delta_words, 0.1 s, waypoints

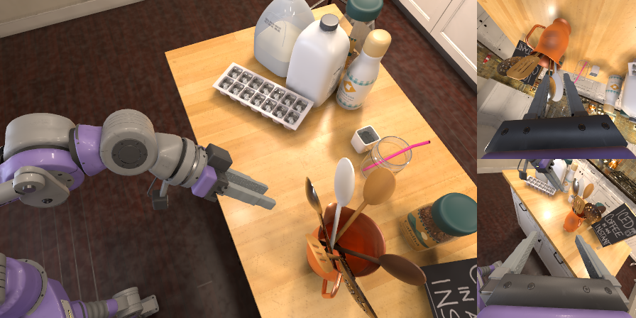R -99 407 -130, 39 58 72, 92 -21 -33, 80. L 32 498 174, 77 63 -10, -27 46 85, 28. Camera 791, -2 90 44, 100 2 0

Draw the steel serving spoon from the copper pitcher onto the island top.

L right 30 near 16 tipaway 8 cw 4 tipright 3
